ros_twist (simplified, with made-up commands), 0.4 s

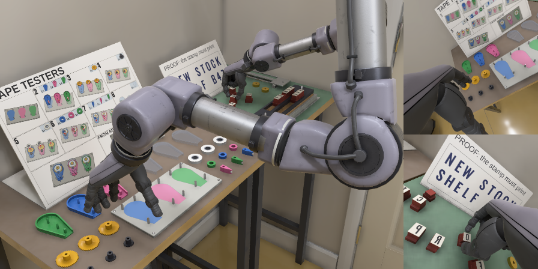R 376 -432 33, 2 0 -100, 92 -38 2, 11, tips 15 28 124, 22 64 126, 5 44 74, -11 40 66, -27 38 59. L 338 334 167, -19 1 -98, -96 21 19, 96, tips 15 12 123, 26 -105 124, 5 -106 125, -16 -106 122, -40 -102 103. Base. Camera -23 907 708, 31 -80 -51, -94 -35 -2

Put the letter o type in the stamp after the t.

right_twist: {linear: {x: 0.000, y: -0.001, z: -0.004}, angular: {x: 0.00, y: 0.00, z: 0.00}}
right_gripper: {position: 0.003}
right_thumb: {thumb_x: 0.000, thumb_y: 0.002, thumb_z: 0.000}
right_index: {index_x: 0.001, index_y: -0.008, index_z: -0.002}
right_middle: {middle_x: 0.000, middle_y: 0.000, middle_z: 0.000}
right_ring: {ring_x: 0.000, ring_y: 0.000, ring_z: 0.000}
right_little: {little_x: 0.000, little_y: 0.000, little_z: 0.000}
left_twist: {linear: {x: 0.000, y: 0.000, z: 0.000}, angular: {x: 0.00, y: 0.00, z: 0.00}}
left_gripper: {position: 0.096}
left_thumb: {thumb_x: 0.000, thumb_y: 0.000, thumb_z: 0.000}
left_index: {index_x: 0.000, index_y: 0.000, index_z: 0.000}
left_middle: {middle_x: 0.000, middle_y: 0.000, middle_z: 0.000}
left_ring: {ring_x: 0.000, ring_y: 0.000, ring_z: 0.000}
left_little: {little_x: 0.000, little_y: 0.000, little_z: 0.000}
cmd_vel: {linear: {x: 0.000, y: 0.000}, angular: {z: 0.000}}
